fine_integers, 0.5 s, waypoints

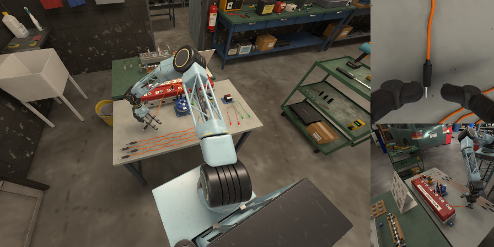R 750 147 63, -11 -3 -99, -76 -64 11, 21, tips 0 -24 158, 30 122 159, 0 21 160, -30 124 157. Base. Camera 5 170 974, 53 -27 -81, -45 -89 0
74972,14739,6286,27714,-13020,-1366,2107,0,-2355,15800,3034,12207,15935,0,2082,16001,-3034,12421,15719,0,0,0

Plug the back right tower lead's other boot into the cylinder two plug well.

75401,14386,139,27516,-13426,-1422,2154,0,-2345,15805,3034,12600,15544,0,2126,15999,-3034,12377,15749,-3,-1,0
